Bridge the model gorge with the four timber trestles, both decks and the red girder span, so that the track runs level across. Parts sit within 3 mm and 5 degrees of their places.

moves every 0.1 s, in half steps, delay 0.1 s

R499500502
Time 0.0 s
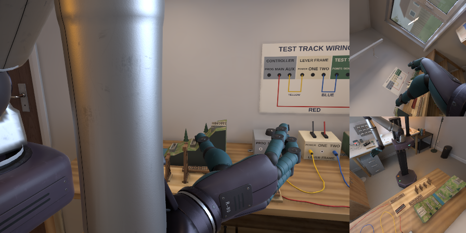C516 R524536350516483597598490482096t515488623i521606624m504606625r487607622l472604602e489464307

B503503500
B511510500
B522520500
R495498509 B532529500
B540536500
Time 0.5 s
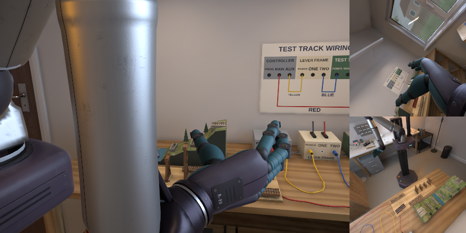C516 R520536360516483597598490482096t515488623i521606624m504606625r487607622l472604602e486464317

B545541500
B547543500
B546542500
B542538500
B536532500
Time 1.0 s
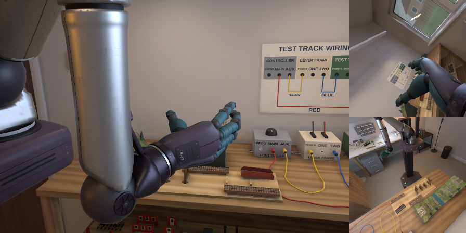C516 R510536390516483597598490482096t515488623i521606624m504606625r487607622l472604602e476464347

B527524500
B517515500
hold
hold
hold
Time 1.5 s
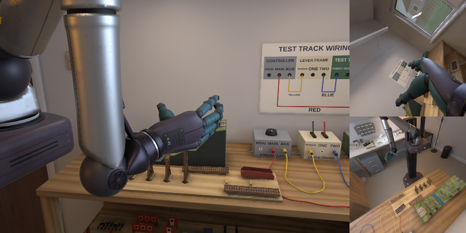C516 R507536400516483597598490482096t515488623i521606624m504606625r487607622l472604602e473464357

hold
hold
hold
Rm500497500
Ri498500500m500480498r500487501l500497502
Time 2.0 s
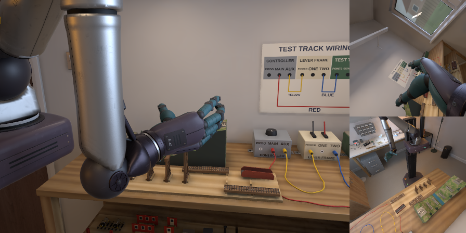C516 R508536400516483597598490482096t515488623i521606624m504604625r487606622l472604602e473464357

Ri496500500m501453483r500460494l502476507
Ri495500500m502445459r502440468l506444494
Rm502462455r503450451l507440465
Ri498500500m501486469r503477455l504464454
Rl501492468
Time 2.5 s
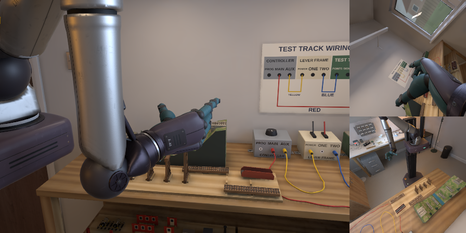C516 R507536400516483597598490482071t515488623i516604624m506544579r490540576l479538574e473464357

Rm500500496l500501486
Rr500500497
R498500503l501500497
R498500512496496500500
R496502528492490498500
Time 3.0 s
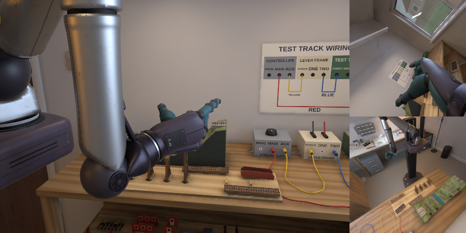C516 R507536401515483597598490483072t515488623i515606624m506544575r490540566l479539560e473464357

R495504550484484496500
R491508570476476494500
R485512592469468490500e505474549
R477518608462460486500e505470557
R465522625455452482500e501464569
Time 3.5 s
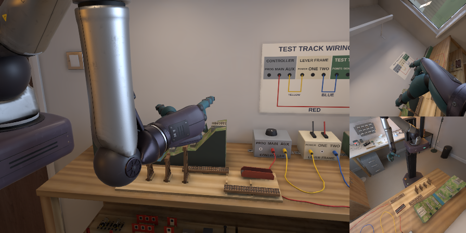C516 R505538414499498600599484501072t515488623i515606624m506544575r490540566l479539560e475460365

R453526634448444474500e497458583
R438532641443438466500e491454594
R422542640438430459500e486452600
R406554636434420454500e478450605
R397572619427412450500e471452605
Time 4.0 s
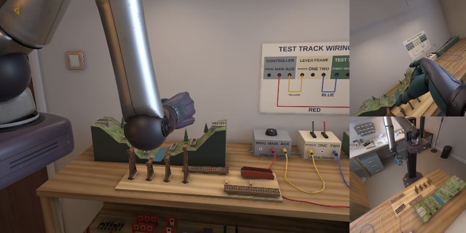C516 R492547440463538585583473548072t515488623i515606624m506544575r490540566l479539560e474452382

R397590594422406450500e468458599
R410602562418408450500e467466592
R437606536416412444500e467472585
R470600517420418435500e465474579
R508584514425422422500e464476574
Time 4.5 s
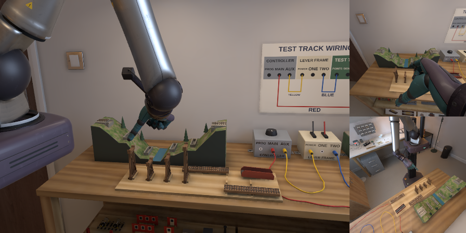C516 R475568451450584522530493595072t515488623i515606624m506544575r490540566l479539560e468446400

R545562523435426411500e460478572
R572536543445430401500e458478568
R591510567458438399500e456482567
R596490587471452399500e455486569
R589480595482474410500e457492572
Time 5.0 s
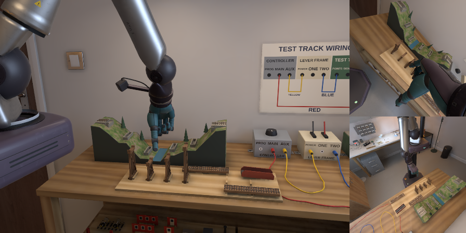C516 R490577457511597477491524597072t515488623i515606624m506544575r490540566l479539560e461442413

R571480590493496423500
R555482578501512436500
R541484566511520447500e465508575
R530482558516522454500
R522478556520520461500e464510565
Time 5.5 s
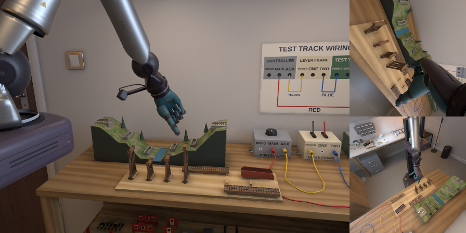C516 R503573473550583474506526596072t515488623i515606624m506544575r490540566l479539560e453443428

R515474556522516464500e463510559
R511472554522512469500e463510555
R506472551523508471500e465508547
R503472545523506476500e470508538
R499476538520504481500e474506531
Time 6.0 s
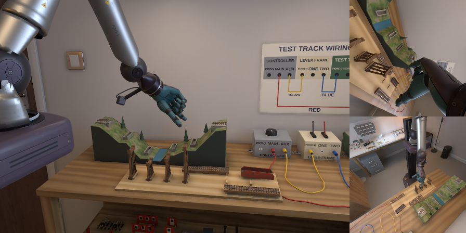C516 R506567484564574481518509598072t515488623i515606624m506544575r490540566l479539560e447444437

R498480529517502486500e480504523
R498484520
R499490511507500495500
hold
hold
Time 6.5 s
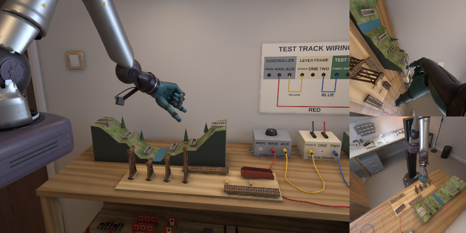C516 R506564489569571486519500598072t515488623i515606624m506544575r490540566l479539560e444445440

hold
hold
hold
R500498496
R499498493
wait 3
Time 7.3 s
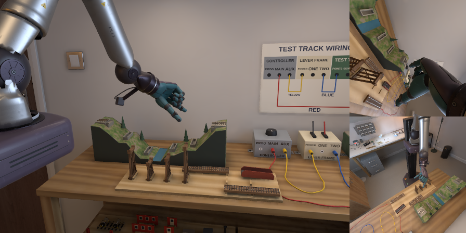C516 R506564488569571487519500598072t515488623i515606624m506544575r490540566l479539560e444444440

R499502497t500501500i500499500
R501522494t500512502i500489502
R503546490t500512501i500487501
R506576485t500514501i500485501
R507596483t500511500i500490500
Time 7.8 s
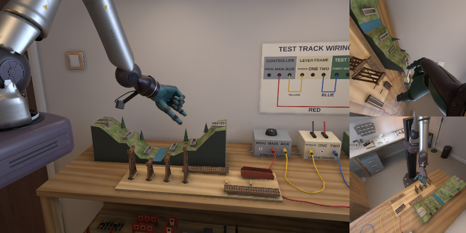C516 R506570487569571486519500598052t515501625i515591625m506544575r490540566l479539560e447448443

R505600482t500508500i500491500m500500499r500501499l500500499
R504590484t500504500i500498500r500501500l500501500
R501572489t500511500i500489500r500500499l500500499
R501554494t499500500i500501500r499500500l500500501
R500544496t500498500m500500501
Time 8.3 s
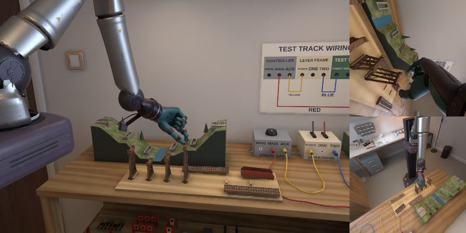C516 R507587485569571486519500598034t515513625i515579626m506544574r490540566l479539559e457461451

R499534497r500500501
R499524497
hold
hold
Rl500500499
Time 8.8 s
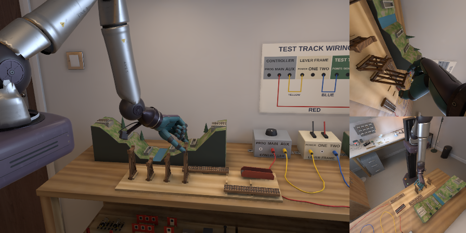C516 R507591485569571487519500598041t515508625i515585625m506544575r490540567l478539560e459465454

R499500497
hold
Rt500504500i500495500
Rt500503500
Rt500503500i500495500
Rt500503500i500495500
Ri500495500
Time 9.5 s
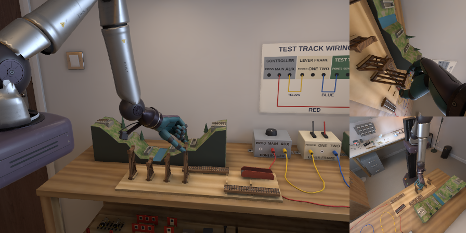C516 R507591485569571487519500598035t515512625i515579625m506544575r490540567l478539559e459465454

Rt500503500i500495500
Rt500504500i500495500
Rt500504500i500495500
Rt500502500i500498500r500500499
Rt500506499i500494499m500500498r500500498l501500499
Rt501511499i501489498m500500497r500500497l501500497
Rt501511498m500500497r500500497
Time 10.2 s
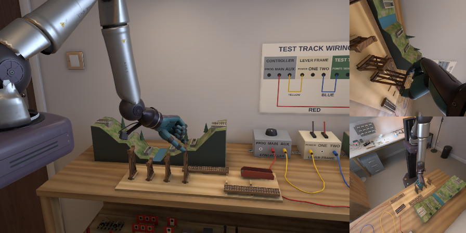C516 R507591485569571487519500598029t515515625i515574626m506544573r490540565l479539559e459465454

R500496500t500513498i501487497m500500497r500500497l501500497
R500486500m500500497r500500497
R501470498m500500497r500500497l500500498e490476485
R499444497501502498500m500500497r500500497l500500498e482454471
R499420497e468434459
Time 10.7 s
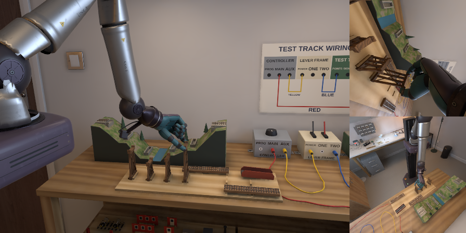C516 R507589485569571487519500598028t515515624i515573625m506544569r490540561l479539555e458462452

R495392504503502499500m500500497r500501497l500501498
R488376514504500500500
R469382540505500498500m500500497
R451404567m500500497r499501499l500501499
R431444595505500498500
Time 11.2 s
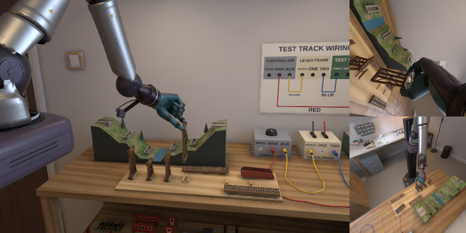C516 R504567490569571488520497598029t515515624i515573625m506544564r490541557l479540552e445447443

R423478610
R416504618504500500500m500501500r500501499l500501499
R415516620505502498500e447536567
R413520619
R413524619505500498500
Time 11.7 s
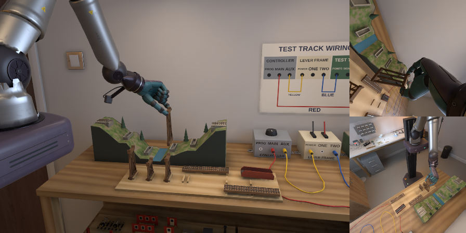C516 R490566510570571489520494598029t515515624i515573625m506545563r490542556l478542551e432450453

R413528619505500498500
R416532618
R422544608505500498500
R432556593504500500500
R452562565504500500500
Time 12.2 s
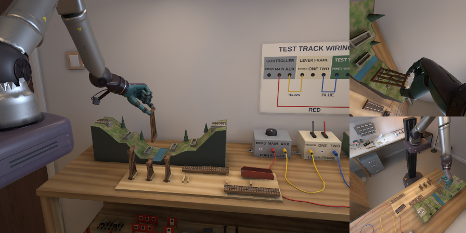C516 R474572533570571491521491597029t515515624i515573625m506545563r490542556l478542551e424462466

R471560539
R487544516
hold
hold
hold
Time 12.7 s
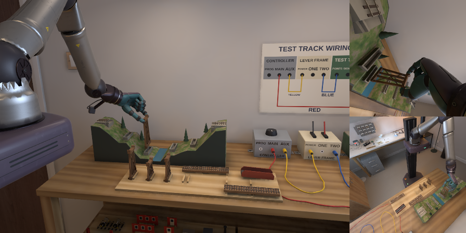C516 R469582540570571492521490597029t515515624i515573625m506545563r490542556l478542551e422469471

hold
R504506500
R505512503499498502500
R505516503
R504516500499498502500
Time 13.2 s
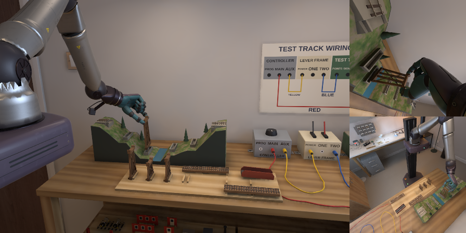C516 R469583540570571492520490597029t515515624i515573625m506545563r490542556l478542551e423471472

R500514496
R499514493
R501512498495500502500
R503512506489500503500
R506514515485500503500
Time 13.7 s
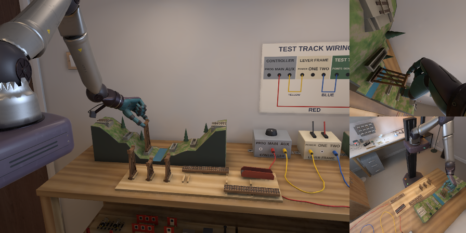C516 R469586541569571490520494598029t515515624i515573625m506545563r490542556l478542551e423473473

R505514519484500505500
R503512515
R502506508492500502500
hold
hold
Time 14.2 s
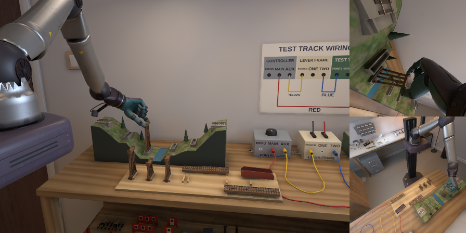C516 R470588543568572485520501598029t514515624i515573625m506545563r490542556l478542551e424475474

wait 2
R502500497t502510499i502491499r500501500
Rt501503500i501497500
Rt500499500i500501500r500499500
Rt500497500i500503500r500499500
Rt500495500i500505500
Rt501492500i500511500m500499505r500500503l500498504
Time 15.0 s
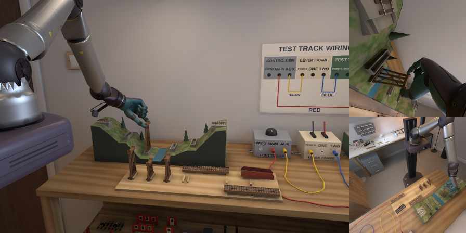C516 R470589543568572485520502598036t513511624i515578625m506545563r490542556l478542551e424475474

Rt501496500i500509500m500500506r500499503l500499503
Rt501499500m500500506r500499507l501498506
R501496498m500500506l501500503
R501484498m500499505l500500503
R500468496r500500502l500500502
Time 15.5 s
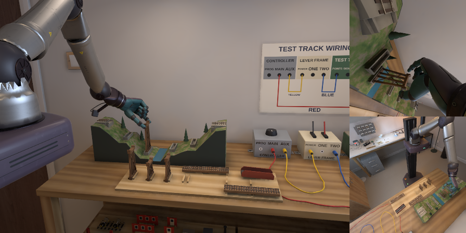C516 R470588543568572485520502598042t515508624i515585625m506544573r490541564l478540557e424475474

R496452479r500500502
R489446457m500500501r500500502
R482456426l501500501
R474472399
R468492380
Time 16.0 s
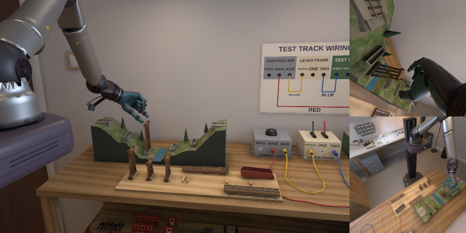C516 R467580532568572485520501598042t515508624i515585625m506544574r490540566l479540559e423465468

R465504373503498499500
R464512370l500499501
R465516369
R466518371
R468522377e498494495
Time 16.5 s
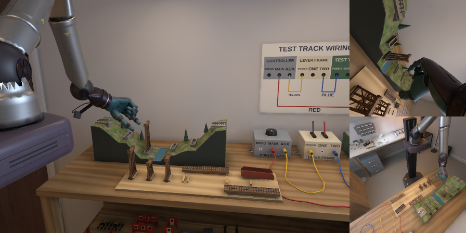C516 R460582508569572487519500598042t515508624i515585625m506544574r490540566l479539560e420458464

R471528395
R478534417
R486528447
hold
hold
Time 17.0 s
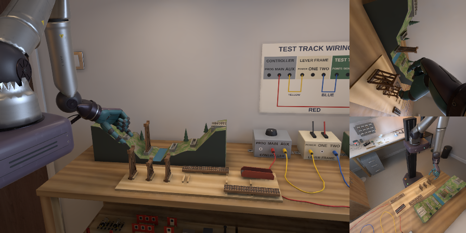C516 R456587495569572487519500598042t515508624i515585625m506544574r490540566l479539560e420460465

hold
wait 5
R504498497
hold
hold
hold
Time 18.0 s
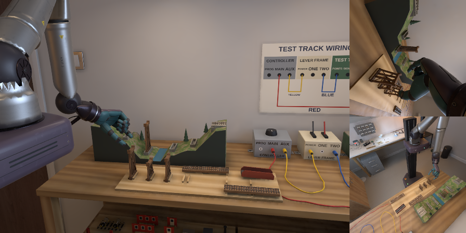C516 R457587495569572486519500598042t515508624i515585625m506544574r490540566l479539560e420460465

hold
R504512497
R506524497
R511536497
R512540495501502498500
R512538495
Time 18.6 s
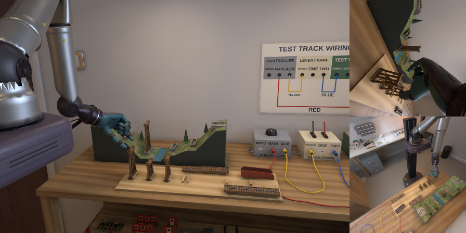C516 R458592495569571486520500598042t515508624i515585625m506544574r490540566l479539560e421465468

R509534496
R506524497
hold
hold
R502500497
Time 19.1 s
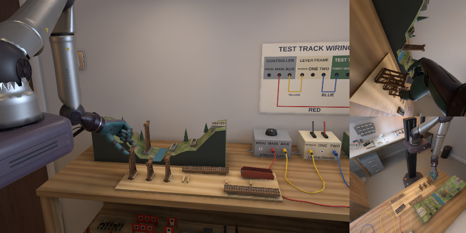C516 R459596495569571486520500598042t515508624i515585625m506544574r490540566l479539560e421470471

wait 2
Rt500505500i500494500
R501498498
Ri500495500
Rt500503500i500495500
Rt500503500i500495500
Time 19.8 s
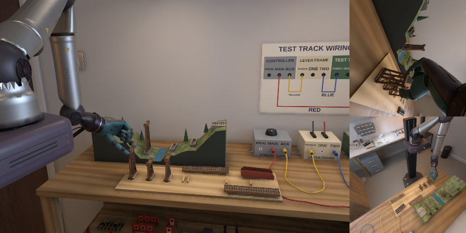C516 R459596495569571486520500598034t515513624i515579625m506544574r490540566l479539560e421469471

Rt500503500i500495500
Rt500504500i500495500
Rt500501500i500499500
Rt501506499i501495499m500500499r500500499l500501499
Rt501510499i501491499m500500497r500500497l501500497
R501492498t501511499i501489498l501500497
R501482498t501512499i501488498m500500497r500500497l501500497
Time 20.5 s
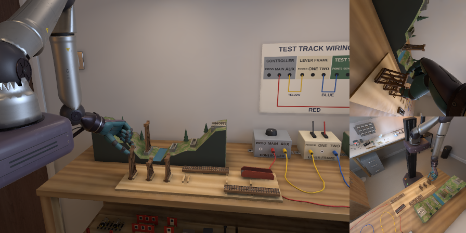C516 R459596495569571486520500598028t515516624i515574625m506544572r490540564l479539557e421469471

R504462500i501487498m500500497r500500497l501500497
R509444505t501512498m500500497r500500497
R524432523503500499500i501488498m500500497r500500497l500500498
R545430543504500500500
R568436567507500499500m500500497r500501497l500501498
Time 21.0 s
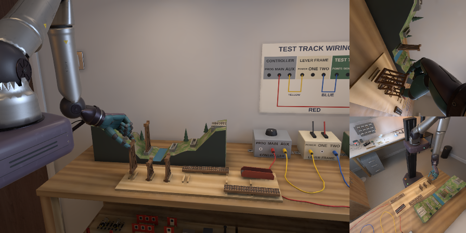C516 R461588497569571487520499598028t515516624i515574625m506544568r490540560l479539554e422461465

R582450582507500499500
R590462593507500499500m500500497l500501498e539498492
R594470598507500499500r499501498l500501499
R596476599507500499500
R596478599507500499500m500501499r499501499l500501499
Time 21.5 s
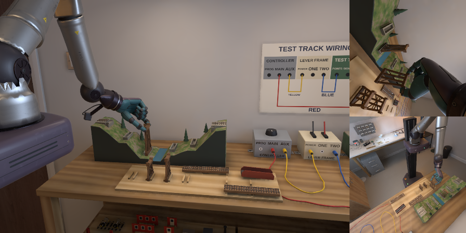C516 R477580514569571489520495598028t515516624i515574625m506544564r490541557l479541552e428459463

R593484595508500498500
R587492590
R574506573505498498500
R553520552505498498500
R532526529
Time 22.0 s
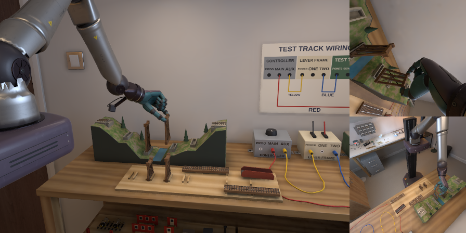C516 R493578532570571492520491598029t515516624i515574625m506545563r490542556l478541551e433467468

hold
R504510505
hold
hold
hold
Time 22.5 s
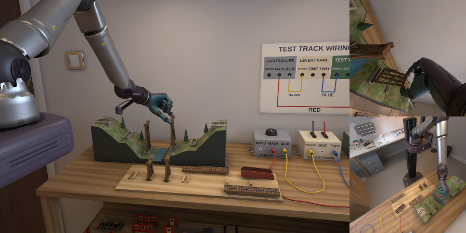C516 R496581535570571493520490597029t515516624i515574625m506545563r490542556l478541551e435470469

R503506499
R502512501
R502516501t500512499r500501500
R500516500
R500514496
